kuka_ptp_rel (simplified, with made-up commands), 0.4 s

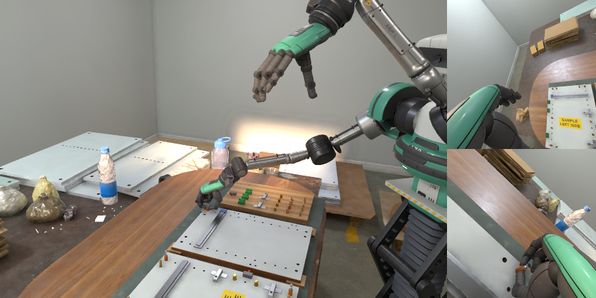R joints 42 28 -27 50 17 -49 34, 647 -390 213, 7 -1 -100, 91 -41 7, 2, tips 18 34 106, 18 57 108, 7 44 64, -10 41 58, -22 41 53. L joints 108 14 -49 50 52 -103 25, 597 143 768, 0 0 -100, -100 0 0, 96, tips 15 12 123, 21 -106 124, 4 -106 125, -13 -107 122, -28 -104 102. Torso joints 409. Base. Camera 883 765 884, -23 -91 -33, -97 24 2

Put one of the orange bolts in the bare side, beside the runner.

R: PTP_REL {A1 -0.09, A2 0.05, A3 0.03, A4 0.06, A5 0.00, A6 0.05, A7 0.00}
R: GRIP(9.1)
R: SET_thumb({thumb_x 0.0, thumb_y -5.3, thumb_z 0.4})
R: SET_index({index_x -1.1, index_y 7.2, index_z 0.2})
R: SET_middle({middle_x 0.0, middle_y -1.0, middle_z 4.1})
R: SET_ring({ring_x 0.2, ring_y -0.2, ring_z 2.3})
R: SET_little({little_x -0.5, little_y -1.0, little_z 2.0})
L: PTP_REL {A1 -0.03, A2 0.08, A3 0.03, A4 0.18, A5 0.02, A6 -0.07, A7 0.06}
